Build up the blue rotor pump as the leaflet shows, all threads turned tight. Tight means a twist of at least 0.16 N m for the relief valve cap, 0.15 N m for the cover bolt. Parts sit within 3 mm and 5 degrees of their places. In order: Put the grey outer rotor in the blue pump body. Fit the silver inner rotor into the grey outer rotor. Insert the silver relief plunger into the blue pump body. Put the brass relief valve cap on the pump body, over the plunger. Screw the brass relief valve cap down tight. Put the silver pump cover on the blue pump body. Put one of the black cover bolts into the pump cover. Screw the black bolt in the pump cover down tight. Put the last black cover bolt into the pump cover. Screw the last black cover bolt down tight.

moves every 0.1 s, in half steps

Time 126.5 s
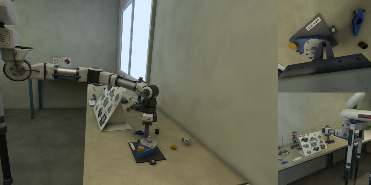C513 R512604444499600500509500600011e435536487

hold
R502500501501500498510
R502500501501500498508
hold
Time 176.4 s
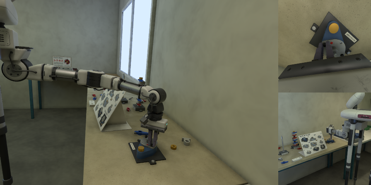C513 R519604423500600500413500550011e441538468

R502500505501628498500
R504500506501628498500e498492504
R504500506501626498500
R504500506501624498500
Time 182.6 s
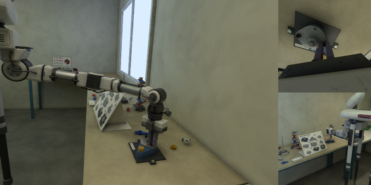C513 R519604424500600499571500429011e441541468

R499500502500626500500
R499500502500626500500
R499500502502626501500e499496497
R499500502503628499500
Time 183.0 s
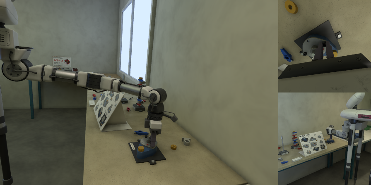C513 R519604424500600500492500400011e441540468

R498500504501628498500e503488504
R498500504500626500500
R498500504502626501500
R500500504503626499500
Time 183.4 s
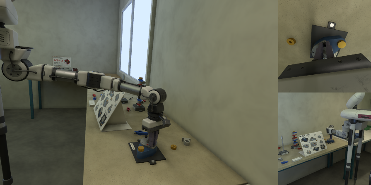C513 R519604423500600500418500443011e441539468

R500500504503626499500e499494502
R500500504500626500500
R500500504500626500500
R502500505501626498500e501494503
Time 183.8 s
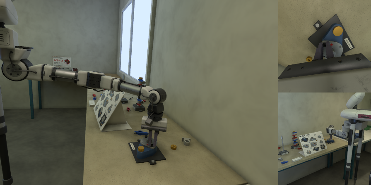C513 R519604423500600499401500515011e441539468

R502500505501626498500
R502500505501626498500
R502500505501626498500e501494503
R502500505501626498500
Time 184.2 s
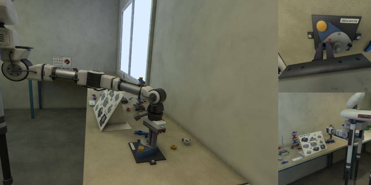C513 R519604424500600499457500590011e441538468

R503500504501626498500
R503500504501596498500
R503500504501550498500
hold
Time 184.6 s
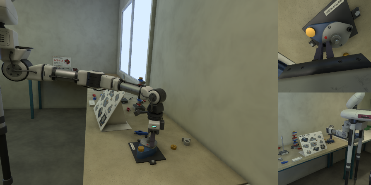C513 R519604424500600500510500599011e441539468

hold
R500500500500500500500
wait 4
R500500500500500500510
R500500500500500500508
hold
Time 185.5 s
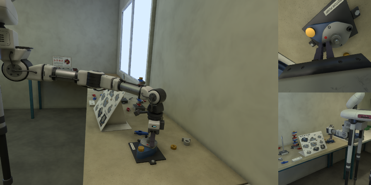C513 R519604424500600500511500599011e441539468

hold
hold
hold
R502500501500476500500
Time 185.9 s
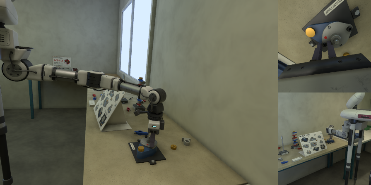C513 R519604424500600500511500599019e441539468

R502500501500432500500
R501500503500392500500e503502499
R501500503500376500500
R501500503502374501500
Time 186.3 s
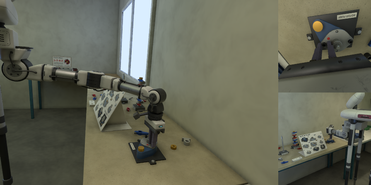C513 R519604424500600500451500587019e441539468

R500500500500374500500e504502497
R501500498500372500500
R500500500500372500500
R498502499500372500500e504502497
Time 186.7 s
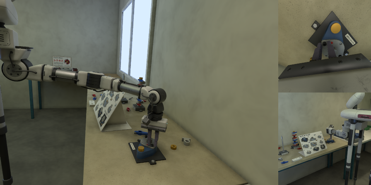C513 R519604424500600500402500519019e441540468

R498500499502374501500
R499500502502374501500
R500500500500374500500e501502498
R500502500500372500500
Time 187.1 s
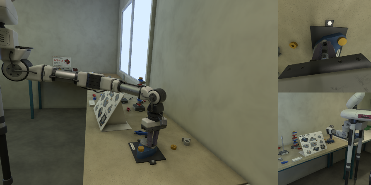C513 R519604424500600501422500437019e441541468

R500500500500372500500
R500500500500372500500e497504501
R500500500500374500500
R500498500500374500500
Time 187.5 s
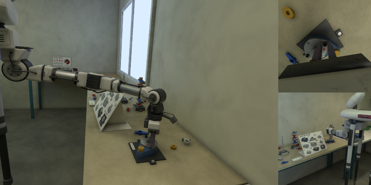C513 R519604424500600501499501400019e441541468

R500500500500372500500e497504501
R500500500500372500500
R500500500500374500500
R500500500500374500500e497504501
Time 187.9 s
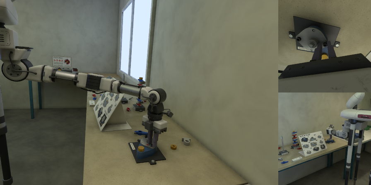C513 R519604424500600500576500435019e441543468

R500500500500372500500
R500500500500372500500
R500502500500374500500e497506501
R500500500500396500500
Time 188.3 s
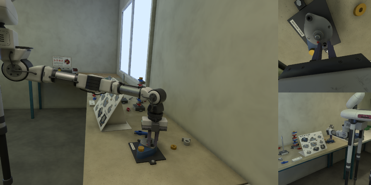C513 R519604424500600500599500516019e440544467

R500498500500440500500
R500500500
hold
hold
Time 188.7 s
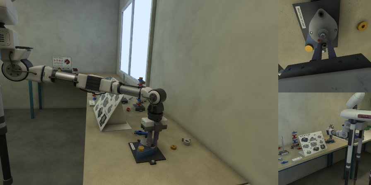C513 R519604424500600500591500541019e440544467

R500500500500500500481
hold
hold
hold
hold
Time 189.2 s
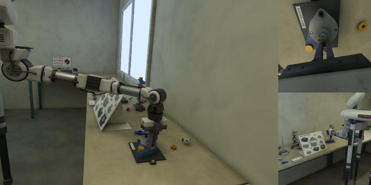C513 R519604424500600500591500541011e440544467

hold
R500500500500506500500
R500500500500542500500
R500500500500584500500
R500500500498612499500e500492504
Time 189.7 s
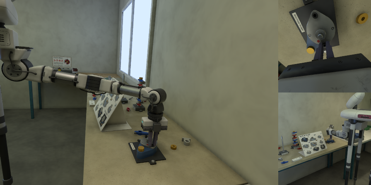C513 R519604424500600500599500515011e440544467

R500500500498618499500
R500500500500620500500
R499500502500618500500e502492501
R497500501500618500500
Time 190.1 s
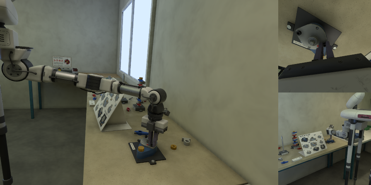C513 R519604424500600500579500439011e441543468

R497500501500620500500
R497500501500620500500e503494499
R497500501500620500500
R496500503502620501500
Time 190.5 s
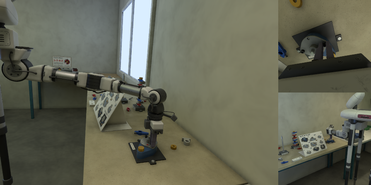C513 R519604424500600499509499400011e441542468

R496500503502620501500e500494500
R496500503502618501500
R498500504500618500500
R498500504500618500500e501492503
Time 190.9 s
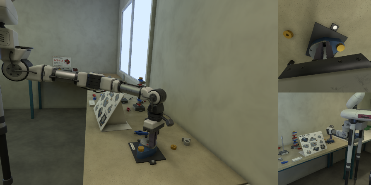C513 R519604423500600500433500426011e441541468

R497500505502620501500
R497500505503620499500
R499500506503618499500
R499500506500604500500e501494503
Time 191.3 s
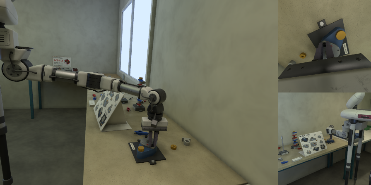C513 R519604423500600500400500498011e441540468

R500500504500588500500
R500500504502568501500
R500500504503554499500
R502500505501540498500
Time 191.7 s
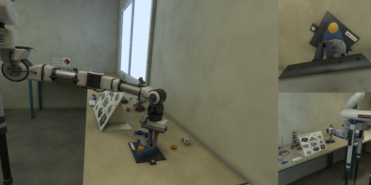C513 R519604423500600500412500547011e441540468

R502500505501532498500
R502500505500524500500
R500500504502518501500
hold
